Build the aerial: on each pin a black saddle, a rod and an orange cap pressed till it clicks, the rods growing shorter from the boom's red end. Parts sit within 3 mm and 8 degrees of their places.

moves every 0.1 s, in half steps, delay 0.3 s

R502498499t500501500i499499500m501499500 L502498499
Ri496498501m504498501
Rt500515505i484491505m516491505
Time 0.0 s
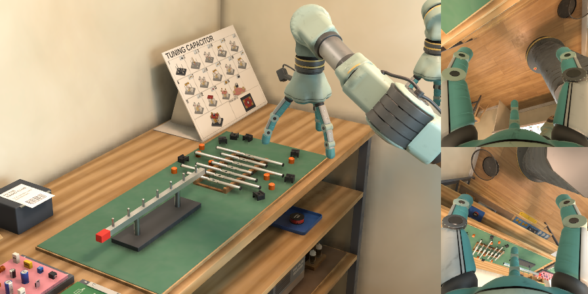C524 R629659665500600500452500412142t500418647i571541647m429541647e670627715 L548651603500600500548500588142t500582647i571459647m429459647e582615546

Rt500516505i484491505m516491505
Rt500514504i484491504m516491504
Rt500507501i484491502m516491502
Rt500505500i484491501m516491501
Rt500505500i484491500m516491500
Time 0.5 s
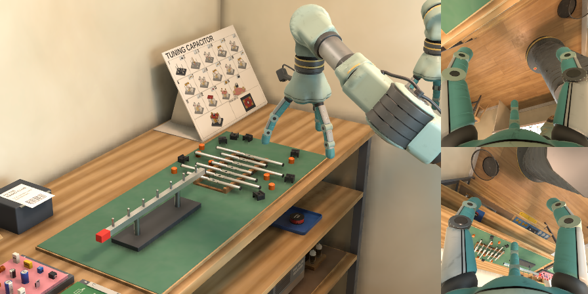C524 R629659665500600500452500412123t500429650i559534650m441534650e670627715 L548651603500600500548500588142t500582647i571459647m429459647e582615546

Rt500506500i484491499m516491499
Rt500507499i484491498m516491498
Rt500508499i485491497m515491497
Rt500509498i485491496m515491496
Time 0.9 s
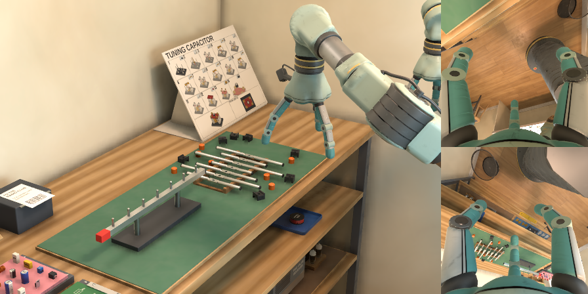C524 R629659665500600500452500412085t500439652i539523652m461523652e670627715 L548651603500600500548500588142t500582647i571459647m429459647e582615546

Rt500510498i487492497m513492497
Rt500510497i489493497m511493497
Rt500509497i493496498m507496498
hold
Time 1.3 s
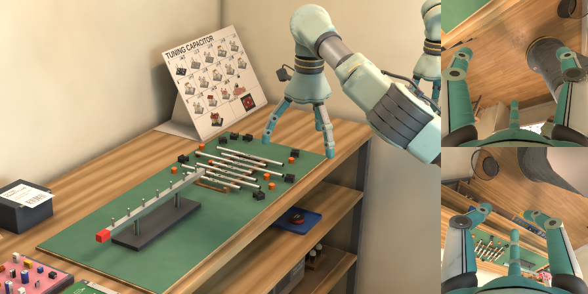C524 R629659665500600500452500412050t500450650i521512649m479512649e670627715 L548651604500600500548500588142t500582647i571459647m429459647e582615546

hold
R503498498
R505496497
hold
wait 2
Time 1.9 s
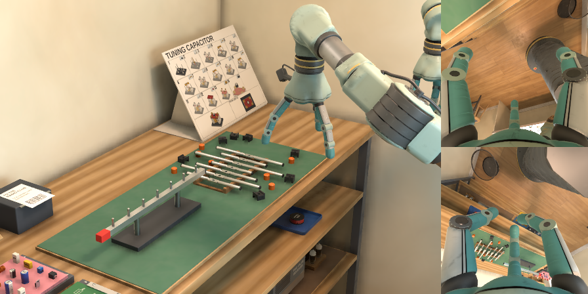C524 R629659665500600500452500412030t500460647i512507647m488507647e670627715 L548651603500600500548500588142t500582647i571459647m429459647e582615546

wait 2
R502492499 L503492498
R502482499e500486500 L503482498e499486505
R502468499e498472501 L504468500e499474505
R503454498e498458501 L504454500e496458505
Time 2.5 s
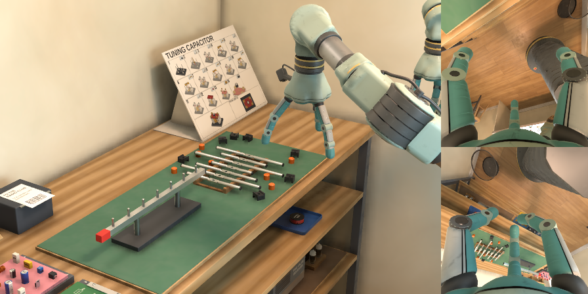C524 R629659664500600500452500412030t500460647i512507647m488507647e670627715 L548651603500600500548500588142t500582647i571459647m429459647e582615546

R503444498e498448501 L504442500e497448507
R504434500e499438498 L502432499e501440509
R503428501e501434497 L502428499e502436511
R503426501e501432497 L502428499e503434512
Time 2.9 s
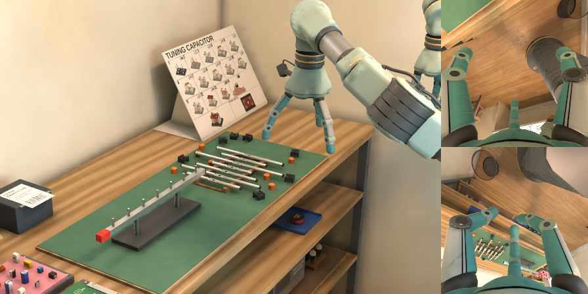C524 R629655665500600500452500412030t500460647i512507647m488507647e670623715 L548648604500600500548500588142t500582647i571459647m429459647e582612546

R502430499e499436498 L503432498e501438509
R502434499e499438498 L503434498e500440507
R502440499e497442499 L503438498e499442505
R502440499e498442501 L502438499e499442505
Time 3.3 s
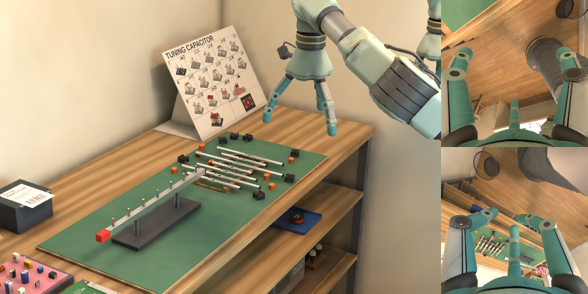C524 R630645665500600500452500412030t500460647i512507647m488507647e670613715 L548638604500600500548500588142t500582647i571459647m429459647e582603547

R503438498e498440501 L502438499e498440508
R503436498e497438499 L503436498e498440508
R503436498e497440499 L504438500e497442507
R502436499e497440499 L504436500e497442507
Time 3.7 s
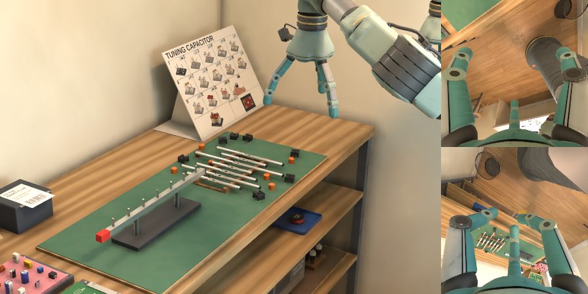C524 R629636665500600500452500412030t500460647i512507647m488507647e671604714 L548629603500600500548500588142t500582647i571459647m429459647e583593547

R502436499e497440499 L503436498e497440507
R502436499e498440501 L502436499e497440507
R502436499e498438501 L502434499e498438508
R503434498e498438501 L503434498e498438508
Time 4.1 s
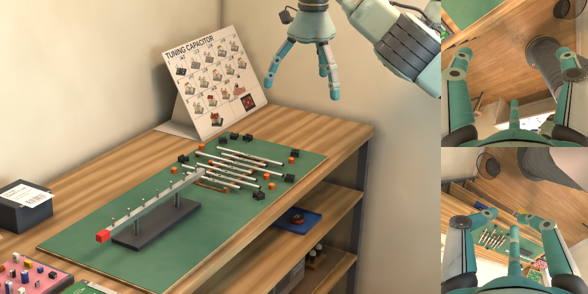C524 R630627665500600500452500412030t500460647i512507647m488507647e671595714 L548619604500600500548500588142t500582647i571459647m429459647e583584547

R503438498e498440501 L503436498e497440507
R503438498e498440501 L503438498e497440507
R503438498e498440501 L503438498e497440507
R502438499e498442501 L503438498e497442507
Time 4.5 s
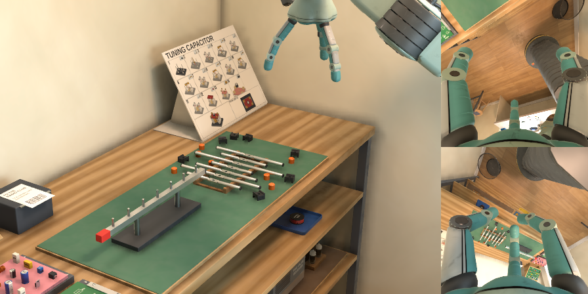C524 R629617665500600500452500412030t500460647i512507647m488507647e671585714 L548610604500600500548500588142t500582647i571459647m429459647e583575547

R502442499e497446502 L503444498e496446505
R502452499e493454504 L504452500e492452502
R503466498e495468503 L503466501e492466502
hold
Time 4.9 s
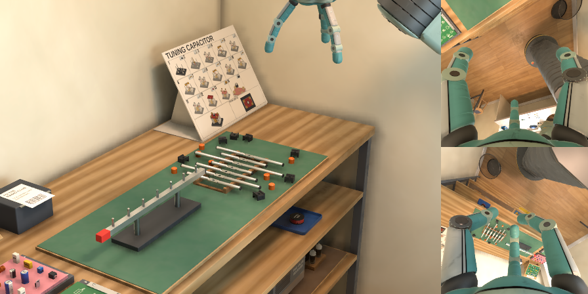C524 R630608664500600500452500412030t500460647i512507647m488507647e671576714 L548601603500600500548500588142t500582647i571459647m429459647e583565546

hold
hold
L503496498
hold
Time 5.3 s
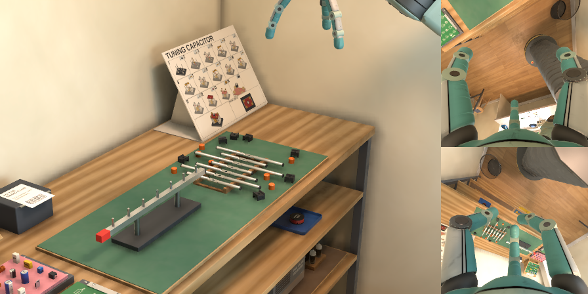C524 R629602664500600500452500412030t500460647i512507647m488507647e670570715 L548595604500600500548500588142t500582647i571459647m429459647e582559546

hold
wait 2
B504500505
B509500514
B517500525
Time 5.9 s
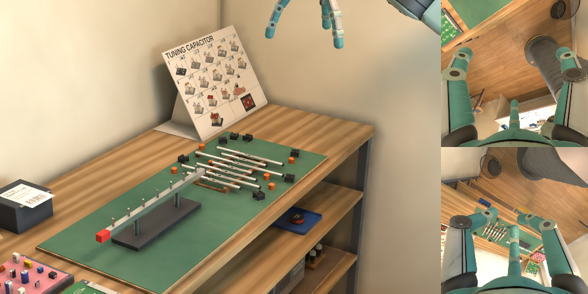C524 R630602664500600500452500412030t500460647i512507647m488507647e670570715 L548594603500600500548500588142t500582647i571459647m429459647e582559546

B523501534
B530501543
B535502551
B541502559
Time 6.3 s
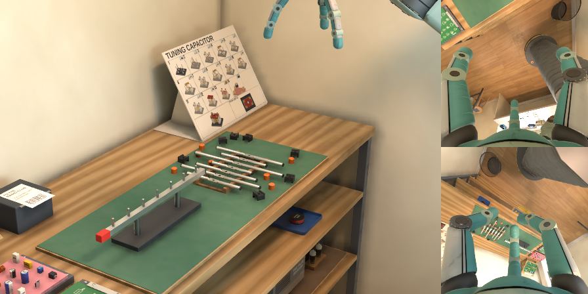C524 R627602664500600500454500411030t500460647i512507647m488507647e663570716 L547594601500600500546500589142t500582647i571459647m429459647e581559544

B545503566
B549504571
B551504575
B554504578
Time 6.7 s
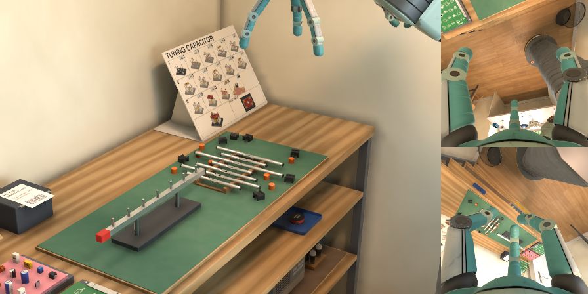C524 R603602660500600500467500406030t500460647i512507647m488507647e634570716 L532595587500600500533500595142t500582647i571459647m429459647e576559536

B555504581
B556505582
B555505581
B554504579
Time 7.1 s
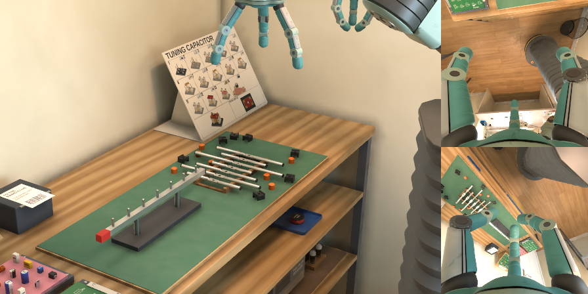C524 R572602649500600500487500401030t500460647i512507647m488507647e592570710 L518594562500600500513500599142t500582647i571459647m429459647e571559521

B551504575
B548503571
B544503565
B540502558
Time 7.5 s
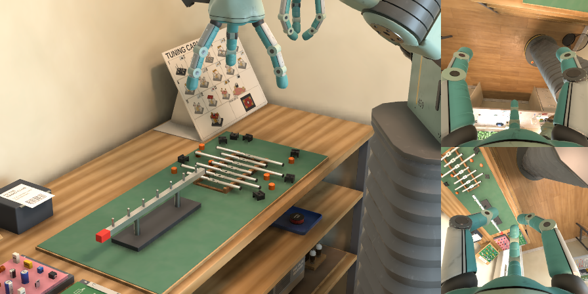C524 R542602629500600500509500400030t500460647i512507647m488507647e547570693 L508595533500600500490500600142t500582647i571459647m429459647e569558504

B535502550
B529501542
B522501534
B516501524
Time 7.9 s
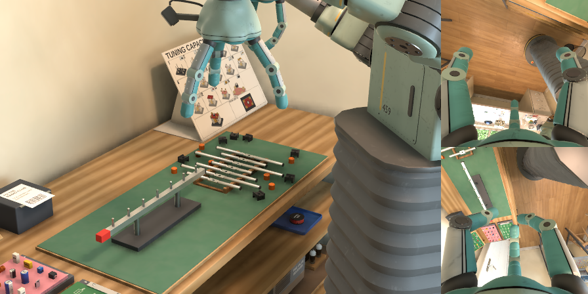C524 R521602608500600500528500404030t500460647i512507647m488507647e514569673 L506594507500600500472500596142t500582647i571459647m429459647e571558490

B509500514
hold
hold
hold
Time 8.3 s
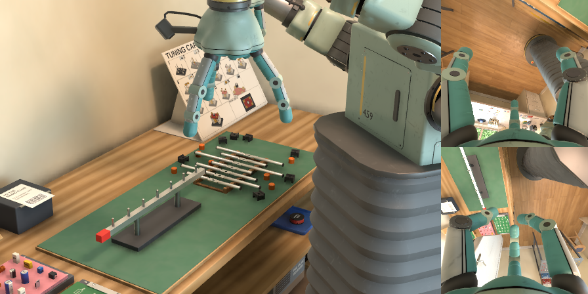C524 R511602595501600500537500407030t500460647i512507647m488507647e498569659 L506595493500600500463500593142t500582647i571459647m429459647e573558483

hold
hold
hold
hold
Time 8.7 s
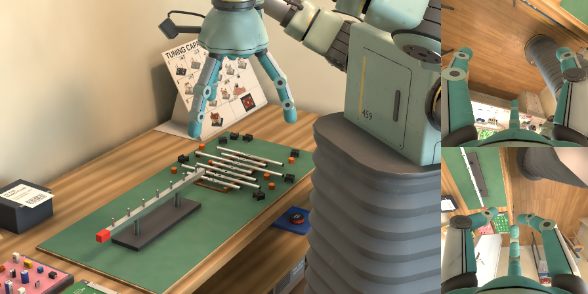C524 R511602595500600500538500407030t500460647i512507647m488507647e497569658 L507594493500600500462500592142t500582647i571459647m429459647e573558482

hold
hold
hold
hold
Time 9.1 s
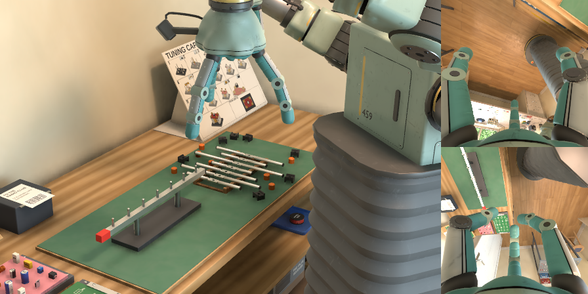C524 R510602594500600500538500407030t500460647i512507647m488507647e497570658 L506595492500600500462500592142t500582647i571459647m429459647e573558483

R501498502
hold
hold
R499510517500504500500
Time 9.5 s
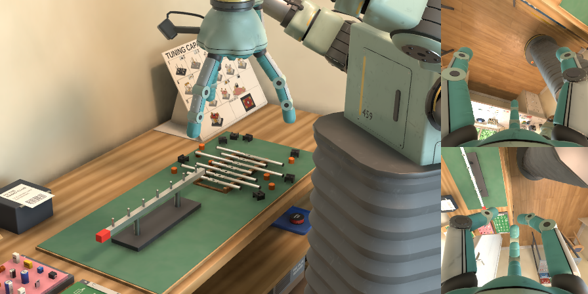C524 R511602594500600500538500407030t500460647i512507647m488507647e497569658 L507594493500600500462500592142t500582647i571459647m429459647e573558482

R496524535500508500500
R488546561500512500500
R482564581500516500500
R476578599500520500500
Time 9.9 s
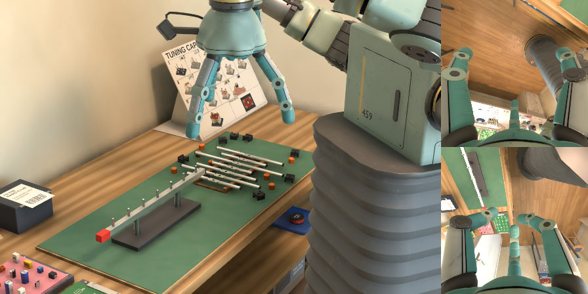C524 R510602594500600500538500407030t500460647i512507647m488507647e497570658 L506594492500600500462500592142t500582647i571459647m429459647e573558483

R472588611500524500500
R470592617500526500500
R472594620500526500500
R471594618500526500500
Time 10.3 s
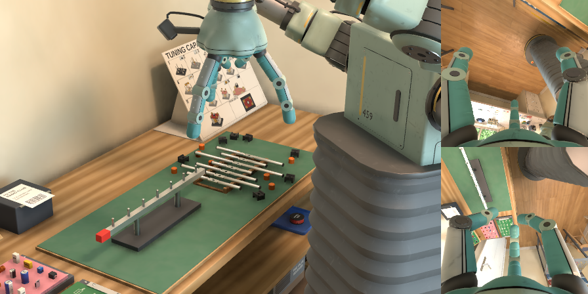C524 R508610605500600500531500405030t500460647i512507647m488507647e496577669 L507594492500600500462500592142t500582647i571459647m429459647e573558483

R473594617501526502500
R473594617501526502500
R473594617501526502500
R471594618500526500500
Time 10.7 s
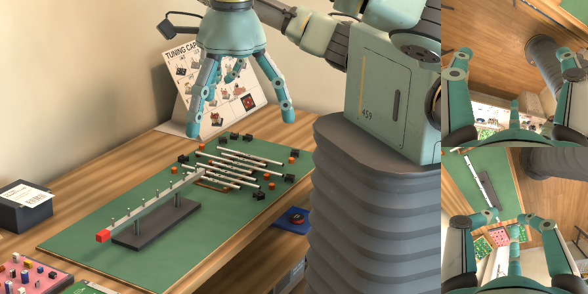C524 R503625622501600499518499402030t500460647i512507647m488507647e501589688 L506594493500600500462500592142t500582647i571459647m429459647e573558483

R471594618500526500500
R471594618502526499500
R471596618503526501500
R471594618503526501500
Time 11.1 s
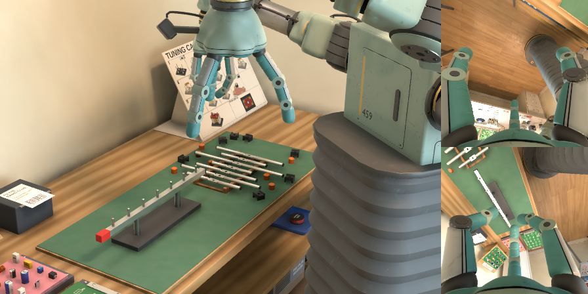C524 R498639640500600499504499400030t500460647i512507647m488507647e512601706 L506594493500600500462500592142t500582647i571459647m429459647e573558483

R471594618501526502500
R471594618501524502500
R471594618501526502500
R471594618501526502500
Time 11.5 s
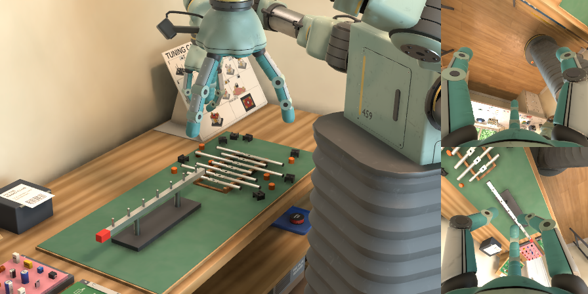C524 R493654658501600499491500400030t500460647i512507647m488507647e526609718 L506594493500600500462500592142t500582647i571459647m429459647e573558483

R471594618501526502500
R471594618501526502500
R471594618501526502500
R473592617501526502500
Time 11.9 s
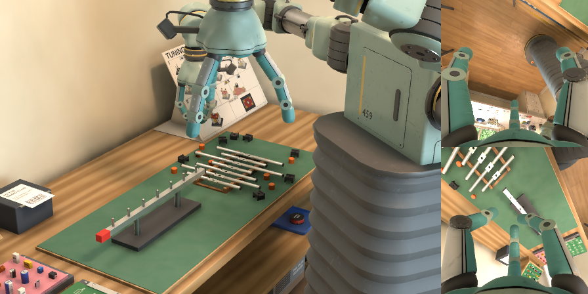C524 R488669675501600499478500402030t500460647i512507647m488507647e539612725 L506594493500600500462500592142t500582647i571459647m429459647e573559483

R471592618501526502500e505512501 Le495502503
R471592618501526502500
R470594617501526502500
R470594617503526501500
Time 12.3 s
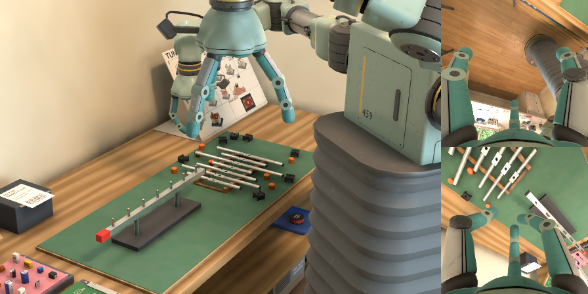C524 R483683693500600499465499406030t500460647i512507647m488507647e544613727 L506594493500600500462500592142t500582647i571459647m429459647e572559483

R472592615503524501500
R475580604503522501500
R480568590501518502500
R486548565501514502500
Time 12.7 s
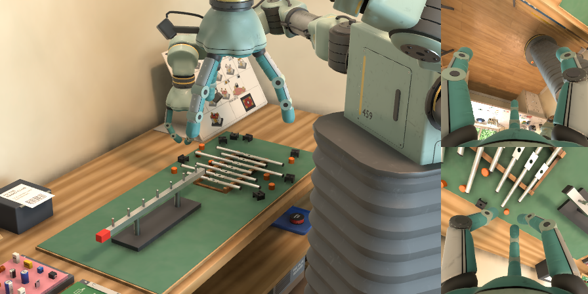C524 R479698711500600499453499412030t500460647i512507647m488507647e543615727 L506594493500600500462500592142t500582647i571459647m429459647e572559483

R490532546501510502500
R495516526
R499508514501504502500
hold
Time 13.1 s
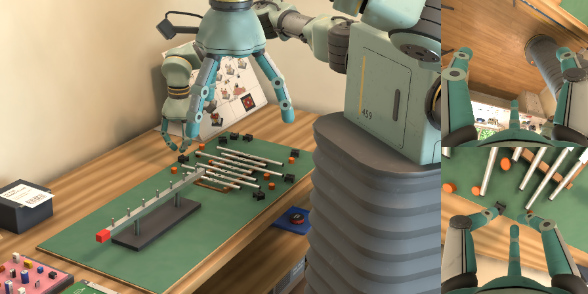C524 R475710725501600499444500417030t500460647i512507647m488507647e537616724 L506594493500600500462500592142t500582647i571459647m429459647e573559483

hold
hold
hold
hold
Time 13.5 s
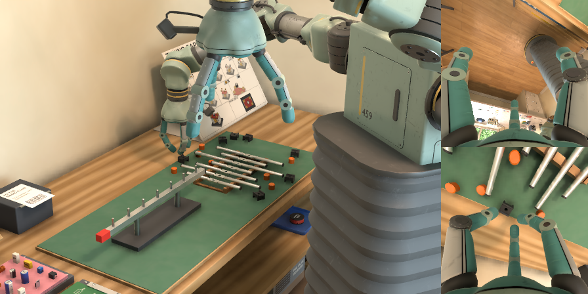C524 R474712729500600500441500419030t500460647i512507647m488507647e535617723 L506594493500600500462500592142t500582647i571459647m429459647e573559483

hold
hold
R502494496
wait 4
R505506501
R509516504
